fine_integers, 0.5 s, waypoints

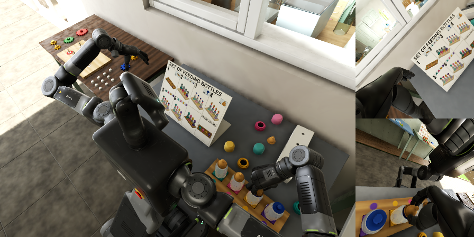R 222 -351 169, 0 0 -100, -76 64 0, 23, tips 15 27 124, 23 65 126, 6 66 125, -10 41 61, -22 40 55. L 329 433 293, 0 -1 -100, -94 34 0, 96, tips 15 12 123, 21 -106 124, 4 -106 125, -13 -107 122, -28 -104 102. Base. Camera -105 -338 974, 38 45 -81, 67 -74 -10
22172,-35059,16880,13241,-28486,4,2338,1498,2707,12446,2341,6515,12566,638,6573,12510,-964,4100,6138,-2162,3970,5546,32872,43265,29342,18073,-25690,97,9600,1505,1199,12309,2108,-10568,12423,400,-10621,12529,-1253,-10689,12155,-2814,-10438,10221,0,0,0

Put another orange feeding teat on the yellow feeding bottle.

22151,-35068,15957,13242,-28494,4,2186,1512,2860,12429,2308,6360,12538,638,6496,12508,-960,4048,6471,-2109,3923,5864,32884,43272,29335,18075,-25691,102,9600,1505,1199,12309,2108,-10566,12423,400,-10620,12529,-1253,-10689,12155,-2814,-10438,10221,-1,1,1
